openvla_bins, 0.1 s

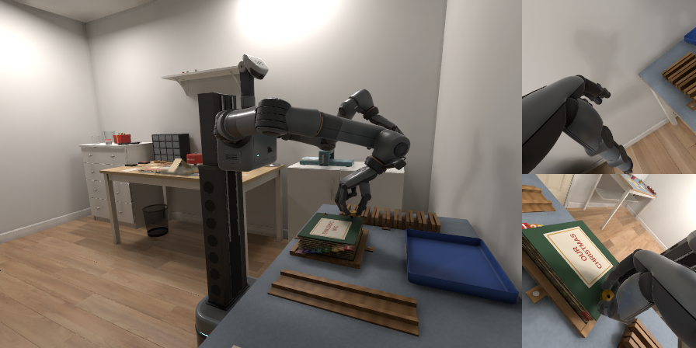R 276 110 808, 2 98 19, -99 -1 17, 17, tips 17 30 123, 25 63 124, 6 64 124, -14 43 56. L 507 -111 1096, 3 98 19, -89 -6 46, 96, tips 17 13 122, 29 -106 123, 6 -107 125, -18 -107 121. Base. Camera 348, -3 -98 -19

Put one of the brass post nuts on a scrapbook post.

128 129 128 128 128 128 6 128 128 128 128 128 128 128 128 128 128 128 128 128 128 128 128 128 128 255 128 128 128 128 128 128 128 128 128 128 128 128 128 128 128
